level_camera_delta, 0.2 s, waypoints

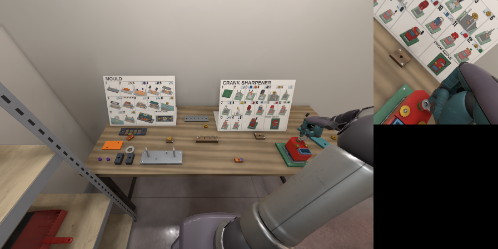R 553 503 432, 0 100 0, -21 0 98, 0, tips 22 46 82, 17 52 126, 6 44 75, -10 40 69, -23 38 63. Base. Head 0 45. Camera 1417, 0 71 71, 100 0 0

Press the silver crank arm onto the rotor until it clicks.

R500498500502504501500t499499499i501496499m500500500r500500496l500500496 B500500500
